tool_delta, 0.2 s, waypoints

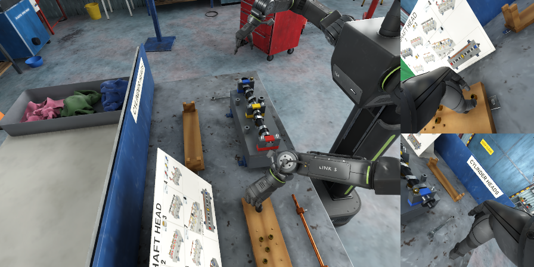R 164 520 1022, 0 100 0, -93 0 -36, 57, tips 13 -9 104, 13 85 105, 5 36 62, -8 34 55, -18 33 50. L 120 729 354, -5 100 -2, 92 5 39, 11, tips 13 -23 104, 13 -57 105, 6 -37 62, -8 -34 55, -18 -33 50. Base. Camera 773, -6 73 68, 100 9 0

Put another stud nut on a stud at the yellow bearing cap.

R500500500t500500500i500501499m500500500l500500500 L500500504500499482499t500500500i500501500m500501500r500500500l501500500 B500500500
